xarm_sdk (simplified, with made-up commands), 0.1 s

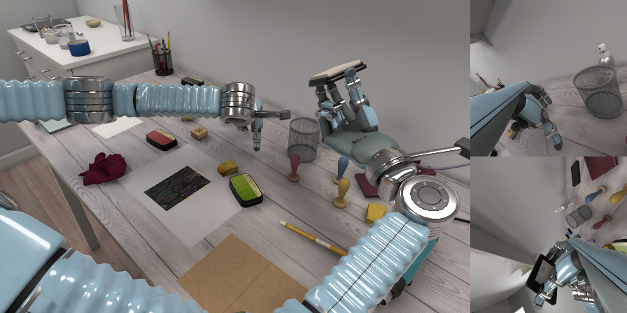R 605 -345 1051, 12 54 84, 67 58 -47, 96, tips 16 34 128, 26 147 127, 7 147 128, -10 65 57, -22 63 51. L 695 -129 819, 8 -9 -99, -85 -53 -2, 86, tips 17 -38 127, 26 -141 127, 7 -141 127, -9 -63 71, -21 -60 63. Camera 99 -498 1268, 64 48 -60, 58 -81 -3
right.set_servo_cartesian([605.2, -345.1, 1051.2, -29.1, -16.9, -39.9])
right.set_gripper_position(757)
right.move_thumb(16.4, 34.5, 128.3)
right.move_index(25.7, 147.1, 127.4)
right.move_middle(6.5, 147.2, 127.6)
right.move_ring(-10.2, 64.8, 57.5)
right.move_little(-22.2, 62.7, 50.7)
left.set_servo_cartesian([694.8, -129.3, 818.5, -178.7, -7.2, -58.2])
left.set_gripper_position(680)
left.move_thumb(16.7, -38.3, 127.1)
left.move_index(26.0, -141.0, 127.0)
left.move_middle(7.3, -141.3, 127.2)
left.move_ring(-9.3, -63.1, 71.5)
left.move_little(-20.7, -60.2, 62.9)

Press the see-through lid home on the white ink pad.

right.set_servo_cartesian([605.5, -344.2, 1051.6, -29.2, -16.9, -39.8])
right.set_gripper_position(641)
right.move_thumb(16.5, 38.4, 128.1)
right.move_index(25.4, 141.4, 128.8)
right.move_middle(6.5, 142.9, 128.3)
right.move_ring(-10.5, 65.3, 57.5)
right.move_little(-20.7, 62.8, 51.0)
left.set_servo_cartesian([696.4, -128.8, 813.3, -178.5, -6.9, -57.0])
left.set_gripper_position(679)
left.move_thumb(16.6, -37.0, 126.6)
left.move_index(26.0, -141.2, 126.9)
left.move_middle(7.3, -141.5, 127.2)
left.move_ring(-9.4, -63.1, 71.7)
left.move_little(-20.0, -60.6, 62.3)
